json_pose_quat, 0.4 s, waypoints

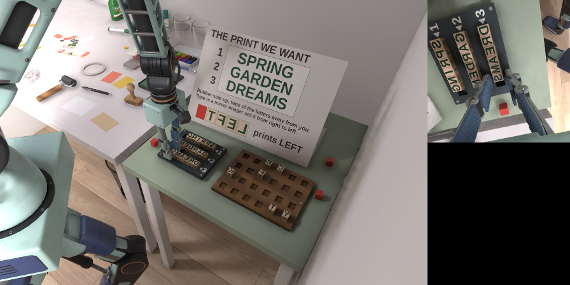R 319 253 41, 0 0 -100, -71 -70 0, 28. Base. Camera 316 -364 673, 14 69 -71, 98 -21 -1
{"arm": {"position": [0.319, 0.253, 0.041], "rotation": [0.002, 0.923, -0.385, 0.002], "gripper": 0.028}, "base": [0.000, 0.000, 0.000]}

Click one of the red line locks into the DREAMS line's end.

{"arm": {"position": [0.318, 0.254, 0.057]}}
